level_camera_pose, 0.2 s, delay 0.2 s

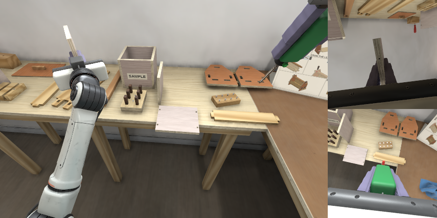R 283 147 345, 0 92 39, 100 0 -1, 42. L -297 230 512, -48 1 88, -88 -1 -48, 12. Base. Head 0 43. Camera 497, 0 68 73, 100 0 0
R571537336500592539600500499042 L426558378452501588412499452012 B500500500 E500500

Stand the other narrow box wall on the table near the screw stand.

R571536336500592539600500499032 L426558378452500588412500452000 B500500377 E501500
